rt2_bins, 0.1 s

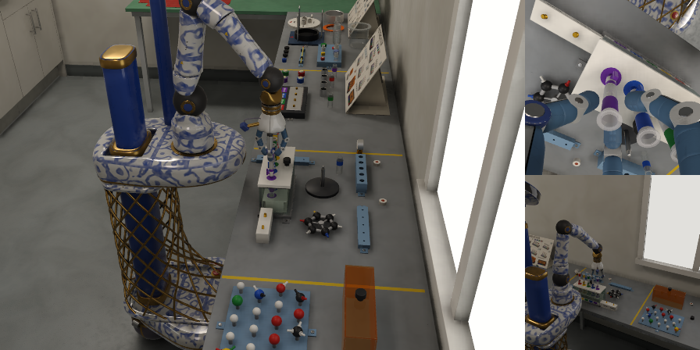R 340 -115 226, -1 -1 -100, -1 100 -1, 28, tips 0 -23 146, 19 11 147, -18 11 146. Base. Camera 520 -1665 1173, -11 83 -55, 99 12 -1

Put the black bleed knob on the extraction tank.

0 128 128 136 128 128 128 201 128 128 128 128 128 128 128 128 128 128 128 128
